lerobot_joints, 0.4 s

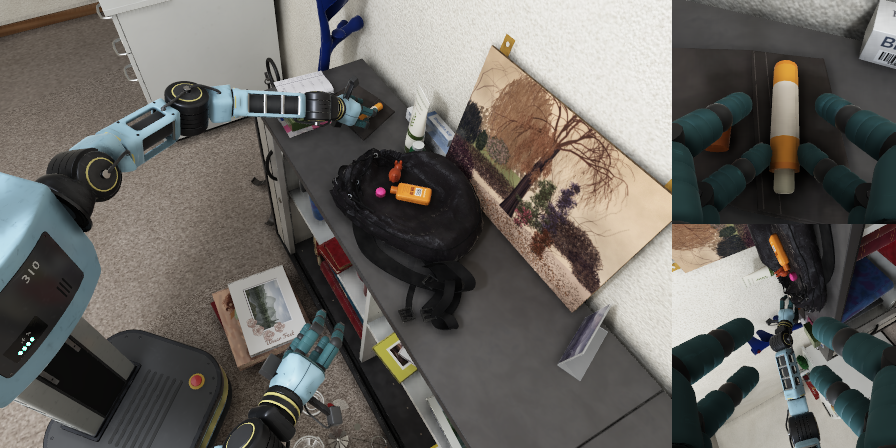R joints 58 12 -47 76 98 -55 155, 556 127 193, 9 96 -28, -43 -22 -88, 35, tips 18 -26 131, 19 25 131, -19 26 131, -19 -25 131. L joints 23 80 -34 54 -140 36 -28, 438 839 38, 36 73 -58, 89 -45 0, 38, tips 19 27 131, 19 -28 131, -19 -14 129, -19 16 130. Torso joints 550. Camera 671 -150 922, -18 55 -82, 95 30 0
{"right_j1.pos": 57.6, "right_j2.pos": 11.6, "right_j3.pos": -46.9, "right_j4.pos": 76.1, "right_j5.pos": 98.3, "right_j6.pos": -54.9, "right_j7.pos": 155.1, "right_grip.pos": 31, "right_thumb_x.pos": 18.2, "right_thumb_y.pos": -26.0, "right_thumb_z.pos": 131.0, "right_index_x.pos": 18.6, "right_index_y.pos": 25.2, "right_index_z.pos": 130.8, "right_middle_x.pos": -18.6, "right_middle_y.pos": 25.8, "right_middle_z.pos": 131.2, "right_ring_x.pos": -18.6, "right_ring_y.pos": -25.4, "right_ring_z.pos": 130.9, "left_j1.pos": 23.3, "left_j2.pos": 79.5, "left_j3.pos": -34.2, "left_j4.pos": 53.9, "left_j5.pos": -139.7, "left_j6.pos": 36.3, "left_j7.pos": -27.7, "left_grip.pos": 34, "left_thumb_x.pos": 18.6, "left_thumb_y.pos": 26.7, "left_thumb_z.pos": 130.8, "left_index_x.pos": 18.6, "left_index_y.pos": -27.5, "left_index_z.pos": 131.2, "left_middle_x.pos": -18.6, "left_middle_y.pos": -14.3, "left_middle_z.pos": 129.0, "left_ring_x.pos": -18.6, "left_ring_y.pos": 15.8, "left_ring_z.pos": 129.6, "t1.pos": 549.7}

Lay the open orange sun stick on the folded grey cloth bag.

{"right_j1.pos": 57.5, "right_j2.pos": 11.7, "right_j3.pos": -46.9, "right_j4.pos": 76.2, "right_j5.pos": 98.3, "right_j6.pos": -54.8, "right_j7.pos": 155.2, "right_grip.pos": 31, "right_thumb_x.pos": 18.1, "right_thumb_y.pos": -26.0, "right_thumb_z.pos": 131.0, "right_index_x.pos": 18.6, "right_index_y.pos": 25.1, "right_index_z.pos": 130.9, "right_middle_x.pos": -18.6, "right_middle_y.pos": 25.8, "right_middle_z.pos": 130.7, "right_ring_x.pos": -18.6, "right_ring_y.pos": -25.0, "right_ring_z.pos": 130.5, "left_j1.pos": 23.1, "left_j2.pos": 79.7, "left_j3.pos": -34.2, "left_j4.pos": 54.1, "left_j5.pos": -139.7, "left_j6.pos": 36.2, "left_j7.pos": -27.5, "left_grip.pos": 38, "left_thumb_x.pos": 18.6, "left_thumb_y.pos": 29.7, "left_thumb_z.pos": 130.8, "left_index_x.pos": 18.6, "left_index_y.pos": -30.5, "left_index_z.pos": 131.2, "left_middle_x.pos": -18.6, "left_middle_y.pos": -17.5, "left_middle_z.pos": 129.1, "left_ring_x.pos": -18.6, "left_ring_y.pos": 19.2, "left_ring_z.pos": 129.7, "t1.pos": 549.7}
